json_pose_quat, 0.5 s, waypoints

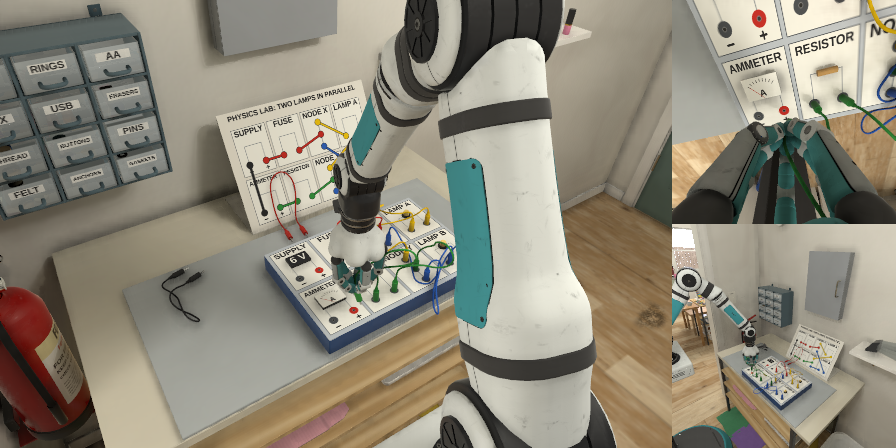R 502 -123 129, 0 0 -100, -92 -40 0, 1, tips 0 -8 147, 9 -4 147, 8 6 147, -1 8 145, -8 -1 146. Base. Camera -35 255 811, 66 -41 -63, -52 -85 1
{"arm": {"position": [0.502, -0.123, 0.129], "rotation": [0.001, 0.836, -0.548, -0.001], "gripper": 0.001, "thumb": [0.000, -0.008, 0.147], "index": [0.009, -0.004, 0.147], "middle": [0.008, 0.006, 0.147], "ring": [-0.001, 0.008, 0.145], "little": [-0.008, -0.001, 0.146]}, "base": [0.000, 0.000, 0.000]}

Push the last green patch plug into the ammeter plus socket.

{"arm": {"rotation": [0.001, 0.836, -0.548, 0.000], "gripper": 0.000, "thumb": [0.000, -0.005, 0.145], "index": [0.002, 0.000, 0.143], "middle": [0.003, 0.004, 0.145], "ring": [-0.005, 0.002, 0.145], "little": [-0.005, -0.003, 0.145]}}
